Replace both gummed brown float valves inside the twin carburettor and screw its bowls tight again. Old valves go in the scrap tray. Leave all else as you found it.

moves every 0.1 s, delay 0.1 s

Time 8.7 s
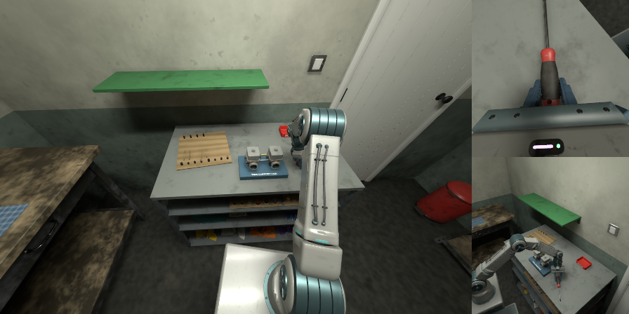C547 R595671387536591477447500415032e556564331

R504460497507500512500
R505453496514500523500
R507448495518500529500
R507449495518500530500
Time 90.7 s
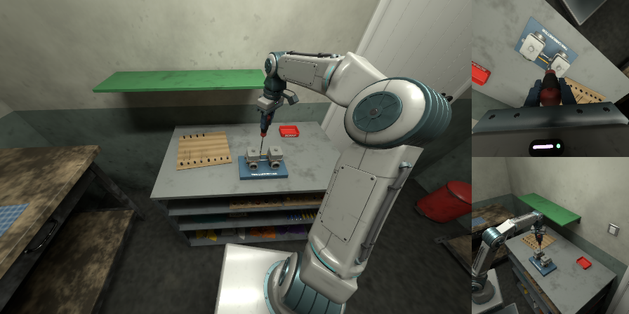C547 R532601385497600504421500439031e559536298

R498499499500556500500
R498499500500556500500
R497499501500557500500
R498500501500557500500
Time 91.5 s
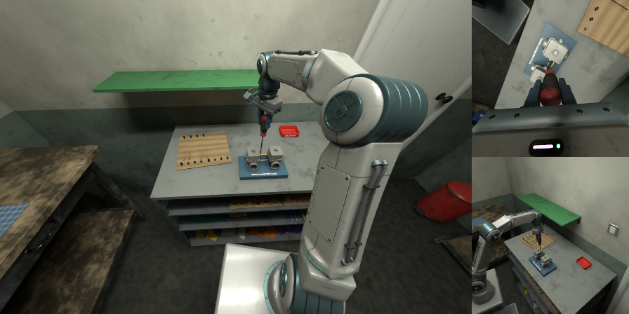C547 R531601385505600502448500585031e548534298

R501499503500557500500
R500499503500556500500
R501499502500556500500
R501500502500557500500
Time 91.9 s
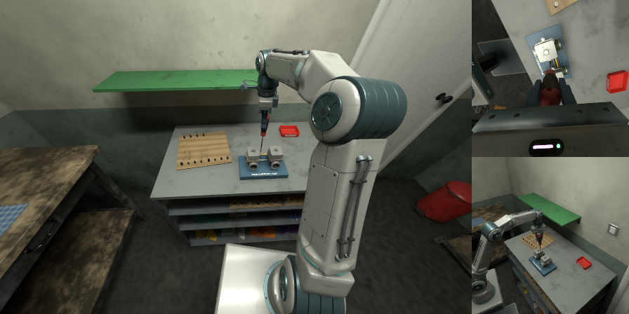C547 R530601387505600497538501592031e544536302

R502500501500557500500
R501500501500553499500
R500502501500534499500
R499503500
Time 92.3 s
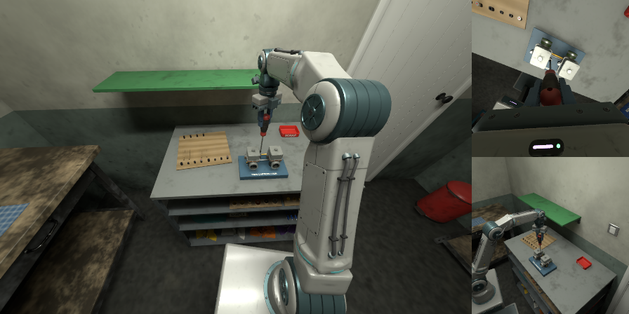C547 R531601387502600494589500545031e542537303

R500504500
R500503500
R500502499
R501501497e505498497
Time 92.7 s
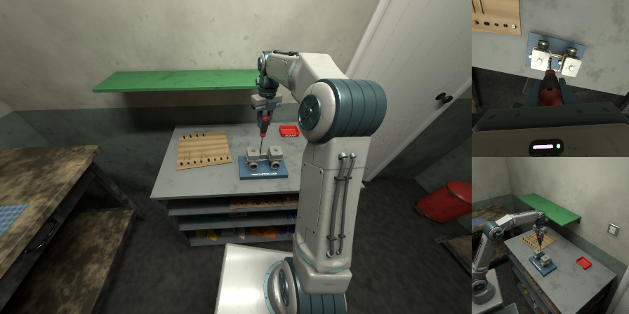C547 R531602387502600494594500535031e541537303

R502501496
R502501496
R501501497
R501501496
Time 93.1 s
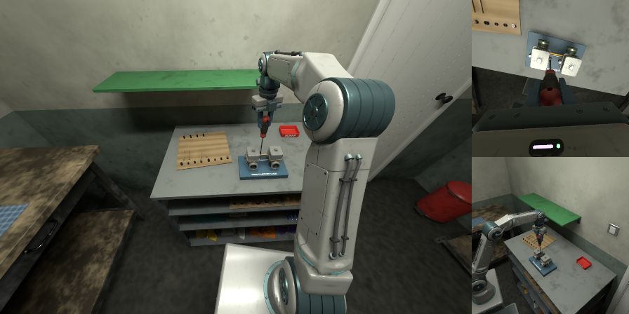C547 R531603386502600495594500535031e542536301

R502501496
R502501496
R500502500
R498503504
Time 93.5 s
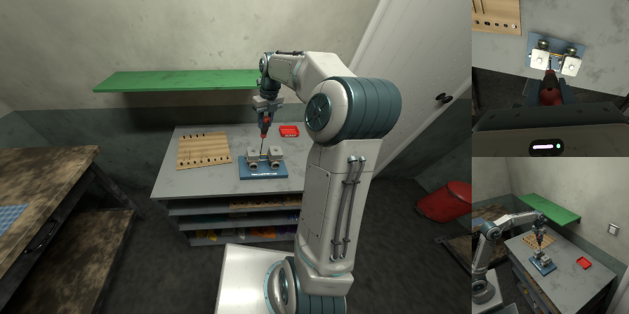C547 R532602385502600497594500535031e543535300

hold
hold
R500501500
hold
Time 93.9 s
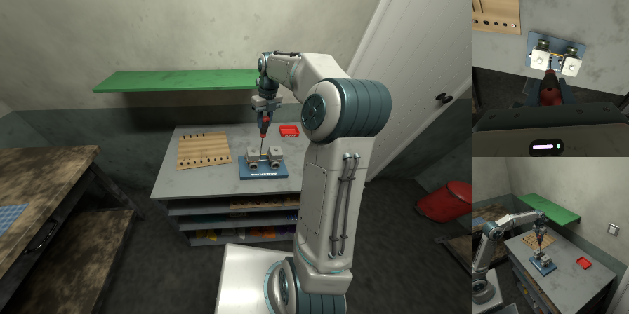C547 R531603387502600494594500535031e542537303

R500501500500497500500
R499501500500477500500
R500501499500455501500
R500501499500444501500
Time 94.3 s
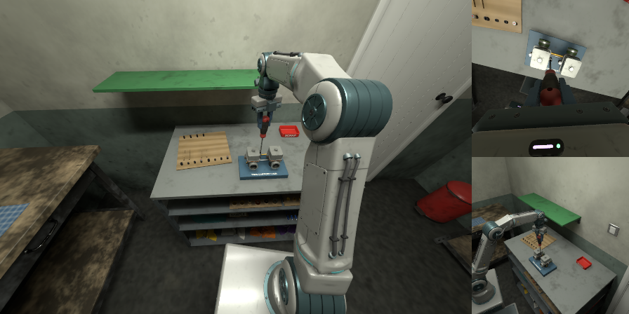C547 R531603387503600495588500547031e542537303

R499501498500442500500
R499501499500442500500
R500501499500442500500
R500501498500442500500e511497494
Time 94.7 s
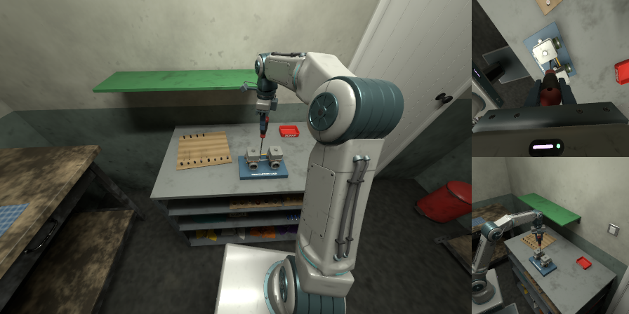C547 R530603386506600498525500597031e545536301

R500501499500442500500
R502501499500443501500
R503502499500443501500
R501502498501442500500
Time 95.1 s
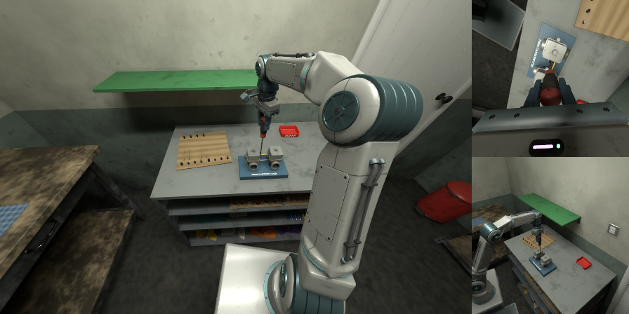C547 R531603385505600502444501583031e549535298

R502502500500442500500
R502502500500442500500e515502500
R503502501500442501500
R501502501500443500500
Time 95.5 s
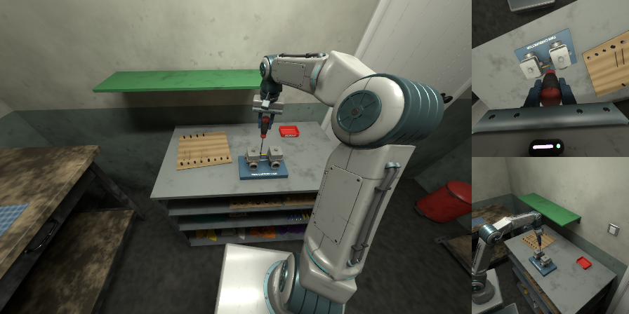C547 R532603384501600505401501512031e554534297

R502502501500443500500
R501502501500442500500
R503502501500442501500e521510510
R501502503499442500500
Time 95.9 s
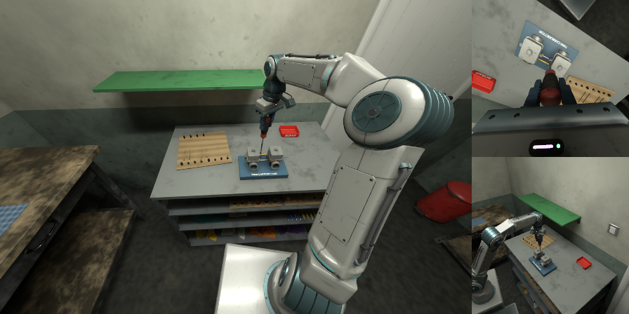C547 R532603385497600504425500433031e560536298

R500502503499443500500
R502502502500443501500
R501502502500442501500
R500502503499442501500e516517517
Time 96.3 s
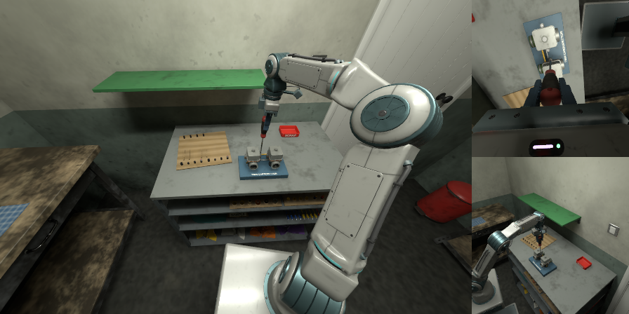C547 R533603385495600500501500400031e567541303

R499502503499442500500
R499502501500442500500
R498502500500443500500e511517515
R498502500500443500500
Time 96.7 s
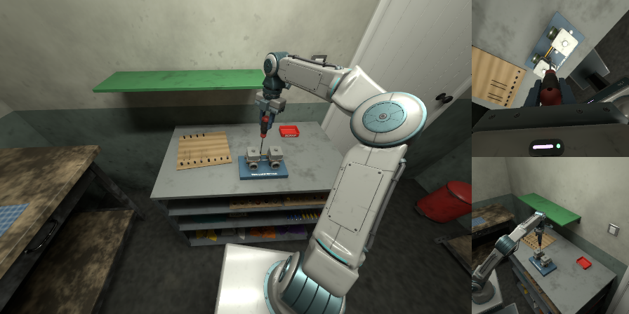C547 R532603386497600495576500435031e573548310

R498502501499442500500
R500502501499442501500
R499502500499447500500
R499498500
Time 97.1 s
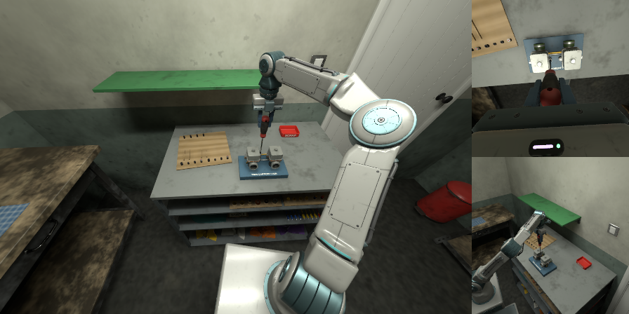C547 R531603387501600494599500514031e576554315

R501494500500500500500
R502494500500528500500e497495497
R502496500500547500500
R502499500500555500500
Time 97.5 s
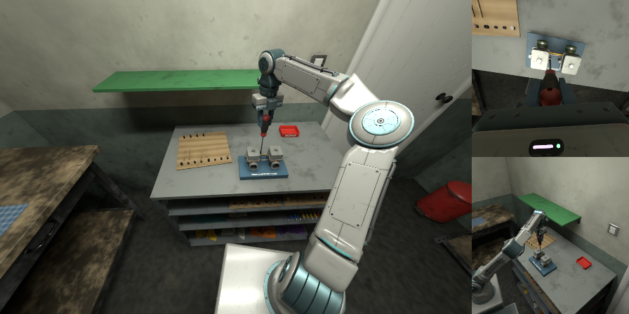C547 R531601387501600494598500522031e576554316

R502499499500556500500
R502499499500556499500
R501499499500557499500e493486486
R502500498500557500500
